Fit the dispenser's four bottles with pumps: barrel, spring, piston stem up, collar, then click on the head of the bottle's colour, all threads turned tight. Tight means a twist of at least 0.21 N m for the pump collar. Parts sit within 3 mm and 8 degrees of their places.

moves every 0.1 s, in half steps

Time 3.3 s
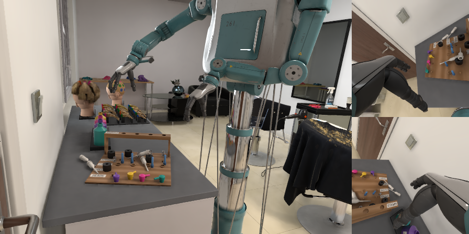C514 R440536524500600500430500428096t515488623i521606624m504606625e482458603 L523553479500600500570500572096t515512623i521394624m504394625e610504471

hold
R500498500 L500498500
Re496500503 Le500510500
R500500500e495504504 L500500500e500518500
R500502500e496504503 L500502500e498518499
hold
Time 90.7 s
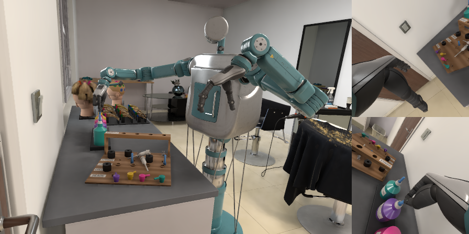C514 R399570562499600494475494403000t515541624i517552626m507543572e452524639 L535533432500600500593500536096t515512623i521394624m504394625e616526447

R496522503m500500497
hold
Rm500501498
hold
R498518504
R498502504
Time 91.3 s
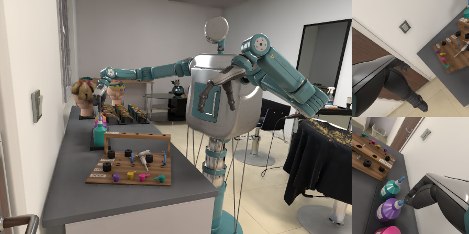C514 R399570562499600494475494403000t515541624i517551626m507544568e452524639 L535534432500600500593500536096t515512623i521394624m504394625e616526447

R498484504
R497482501t501508498
R500488500499500502500t501509497i502491497m500500499
Rt501510497i502490497m500500498
Rt501511496i502489496m500500497
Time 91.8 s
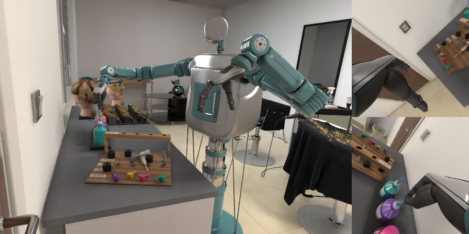C514 R399567562499600494476494403000t515541624i517551625m507544567e452523640 L535533432500600500593500536096t515512623i521394624m504394625e616526447

Rt501512496i501488496
R501500498m500500498
R508496493501498503500t501505498i501495498m500500501e497492501
R523494483502496505500t501493499i499510501m500500506e499490506
R546500466506494510500t500484500i498520502m499501507
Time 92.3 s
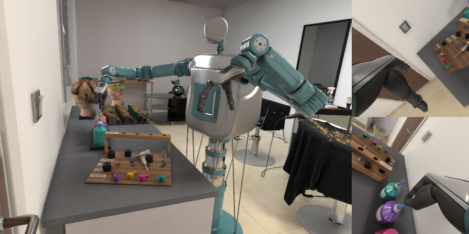C514 R402567560496600496477495403000t515537624i517552626m507544568e452522640 L535534432500600500593500536096t515512623i521394624m504394625e616526447

R569510451508494515500t500485500i498521501m499500506
R582514440507492520500m500499505
R590518435507490520500m500500502
R591518433509490521500i500502499m500500501
R592518434509490521500
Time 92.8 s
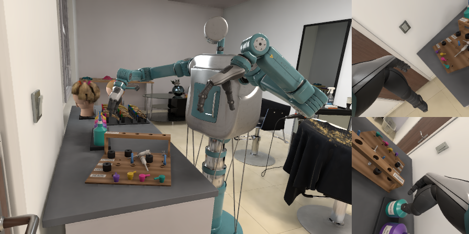C514 R423571543478597503486500401019t515523624i515570626m506544574e452524637 L535533432500600500593500536096t515512623i521394624m504394625e616526447

R592518434507490520500
R591518433507490520500
R590518435508490523500e495522425
R590518435508490523500
R590516435507490522500
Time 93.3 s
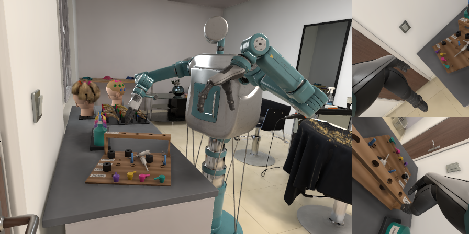C514 R447575525458591507495506400019t515523624i515570625m506544574e450531618 L535533432500600500593500536096t515512623i521394624m504394625e616526447

R592520434507490522500t500501500
R592518434507490522500
R590520435507490522500
R586528437506490523500e538520400
R578542444506490523500
